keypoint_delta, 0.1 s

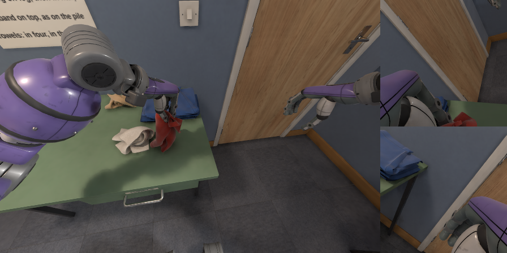R 328 277 276, -7 100 -2, -25 0 97, 51, tips 15 14 124, 21 80 126, 4 80 126, -13 80 121. L -60 267 281, 3 100 4, -63 5 -77, 5, tips 13 -30 126, 23 -49 125, 4 -52 126, -13 -48 122. Base. Head -9 49. Camera 1244, 0 75 66, 100 0 0

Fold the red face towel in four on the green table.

R500500500t500500500r500500500 L493468500508499509499499504t504475492i497511496m500508496r500500499 B500500500 E500500
